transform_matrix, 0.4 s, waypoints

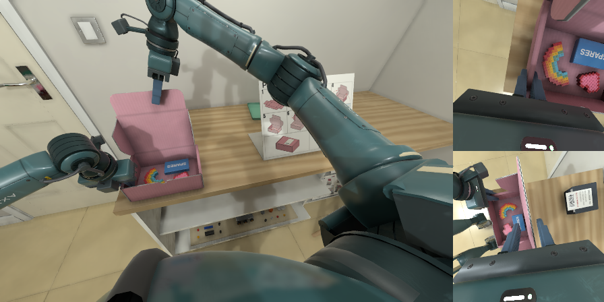R 579 -34 1069, 19 34 -92, 97 -19 13, 34. L 492 124 848, 33 -7 -94, -20 -98 0, 9. Base. Head -25 42. Camera 105 -35 1241, 67 -31 -67, -42 -91 0
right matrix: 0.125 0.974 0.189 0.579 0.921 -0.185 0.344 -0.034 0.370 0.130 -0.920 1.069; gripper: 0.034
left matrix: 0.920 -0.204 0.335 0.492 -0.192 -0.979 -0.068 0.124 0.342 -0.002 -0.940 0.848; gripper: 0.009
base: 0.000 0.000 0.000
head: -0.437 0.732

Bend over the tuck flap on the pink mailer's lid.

right matrix: 0.126 0.970 0.209 0.583 0.919 -0.194 0.343 -0.035 0.373 0.149 -0.916 1.053
left matrix: 0.920 -0.206 0.335 0.492 -0.194 -0.979 -0.067 0.124 0.341 -0.003 -0.940 0.848; gripper: 0.000
